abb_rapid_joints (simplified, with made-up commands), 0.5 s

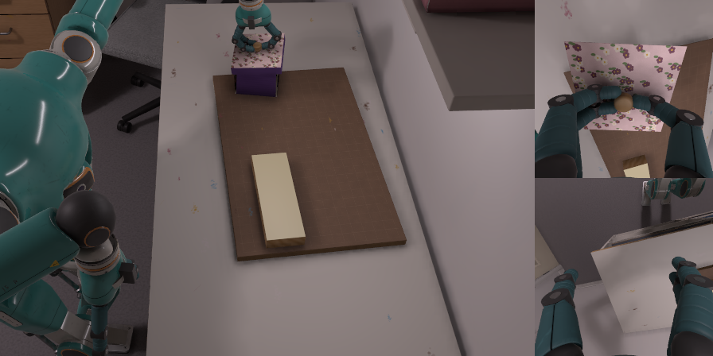R joints 61 122 -5 120 130 -100 -50, 336 -351 265, 0 0 -100, 0 100 0, 126, tips 0 -75 146, 12 74 147, -12 74 147. L joints 88 111 -61 99 -81 82 13, 464 528 133, 12 12 -99, 99 -2 12, 13, tips 0 17 129, 12 -11 131, -12 -14 130. Torso joints 380. Base. Camera 584 -793 1106, -4 66 -75, 99 10 4
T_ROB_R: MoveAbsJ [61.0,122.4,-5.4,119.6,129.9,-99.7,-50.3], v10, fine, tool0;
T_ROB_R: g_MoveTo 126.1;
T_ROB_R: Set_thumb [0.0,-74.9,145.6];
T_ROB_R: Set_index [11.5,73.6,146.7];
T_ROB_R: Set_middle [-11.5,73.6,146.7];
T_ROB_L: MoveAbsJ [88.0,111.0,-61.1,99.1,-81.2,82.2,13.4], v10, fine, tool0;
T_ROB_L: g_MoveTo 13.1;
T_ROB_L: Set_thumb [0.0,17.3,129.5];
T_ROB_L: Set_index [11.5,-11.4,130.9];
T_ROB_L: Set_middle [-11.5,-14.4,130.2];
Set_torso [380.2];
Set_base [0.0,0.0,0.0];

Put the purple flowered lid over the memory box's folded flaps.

T_ROB_R: MoveAbsJ [61.3,122.4,-5.6,119.7,129.9,-99.7,-50.4], v10, fine, tool0;
T_ROB_L: MoveAbsJ [88.0,105.7,-61.2,88.8,-76.0,88.4,7.2], v100, fine, tool0;
T_ROB_L: g_MoveTo 0.3;
T_ROB_L: Set_thumb [0.0,10.3,125.2];
T_ROB_L: Set_index [11.5,-7.4,129.3];
T_ROB_L: Set_middle [-11.5,-5.7,125.6];
Set_base [-0.1,0.1,0.0];
